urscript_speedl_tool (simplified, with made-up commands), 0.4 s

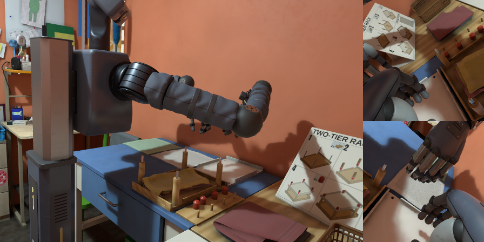R 230 233 1080, 0 100 0, -71 0 71, 34, tips 15 23 124, 21 71 125, 4 72 125, -13 72 122, -28 74 109. L 89 236 1124, -1 100 0, -71 0 70, 34, tips 15 -22 124, 21 -71 125, 4 -72 125, -13 -72 122, -28 -74 109. Base. Camera 432, 1 18 98, 100 -7 0

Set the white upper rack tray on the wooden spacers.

right: speedl(in_tool([-0.066, -0.079, 0.061, 0.00, 0.00, 0.00]), a=5)
right: rq_move(181)
right: set_thumb([0.002, 0.014, 0.000])
right: set_index([0.000, -0.008, 0.000])
right: set_middle([0.000, -0.006, 0.000])
right: set_ring([0.000, -0.003, 0.000])
right: set_little([0.000, -0.004, 0.000])
left: speedl(in_tool([-0.135, 0.015, 0.057, 0.00, -0.02, 0.02]), a=5)
left: rq_move(180)
left: set_thumb([0.000, -0.013, 0.000])
left: set_index([0.000, 0.008, 0.000])
left: set_middle([0.000, 0.001, 0.000])
left: set_ring([0.000, 0.007, 0.000])
left: set_little([0.000, 0.005, 0.000])
set_base([0.000, 0.000, 0.000])
